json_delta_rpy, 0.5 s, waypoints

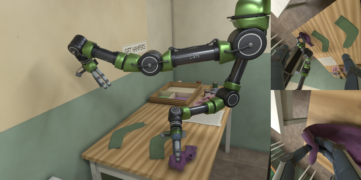R 349 289 845, -19 48 -86, 32 -79 -52, 0, tips 0 -11 145, 12 4 147, -12 5 146. L 717 334 1217, -42 -22 -88, 76 -61 -21, 126, tips 0 75 145, 12 -74 146, -12 -74 146. Base. Camera 38 1169 1500, 49 -82 -29, -87 -48 -8

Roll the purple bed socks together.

{"right": {"position": {"x": 11.5, "y": -28.3, "z": -16.1}, "rotation": {"roll": 10.9, "pitch": 4.1, "yaw": 0.4}, "thumb": {"thumb_x": 0.0, "thumb_y": 23.8, "thumb_z": -12.5}, "index": {"index_x": 0.0, "index_y": -19.6, "index_z": -10.8}, "middle": {"middle_x": 0.0, "middle_y": -18.8, "middle_z": -9.9}}, "left": {"position": {"x": 0.1, "y": 0.0, "z": -0.2}, "thumb": {"thumb_x": 0.0, "thumb_y": -0.4, "thumb_z": -0.1}, "index": {"index_x": 0.0, "index_y": 0.1, "index_z": 0.1}, "middle": {"middle_x": 0.0, "middle_y": -0.1, "middle_z": 0.0}}, "base": {"forward": 0.0, "left": -0.1, "turn_left": 0.0}}
